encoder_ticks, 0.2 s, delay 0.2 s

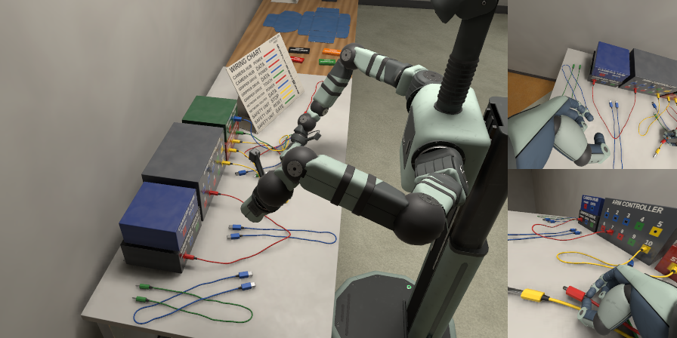R joints 97 41 19 90 -25 -19 -50, 464 -183 813, -30 49 -82, 85 52 0, 0, tips 15 26 91, 16 40 91, 5 37 56, -9 33 50. L joints 149 63 45 90 68 -42 0, 478 315 1151, -11 -84 -53, -64 -35 69, 15, tips 14 -20 90, 14 -58 92, 5 -36 62, -8 -34 55. Torso joints 762. Base. Camera 330 1032 1867, 17 -74 -65, -98 -22 -1
3157,2518,2263,3071,1764,1834,1480,0,15,26,91,16,40,91,5,37,56,-9,33,50,3742,2768,2561,3076,2821,1573,2053,15,14,-20,90,14,-58,92,5,-36,62,-8,-34,55,762,0,0,2048

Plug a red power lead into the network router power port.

3221,2540,2258,3119,1803,1829,1477,0,15,35,86,19,30,83,5,37,53,-9,35,47,3741,2767,2560,3076,2821,1574,2052,15,14,-20,90,14,-58,92,5,-37,62,-8,-33,55,762,0,0,2048
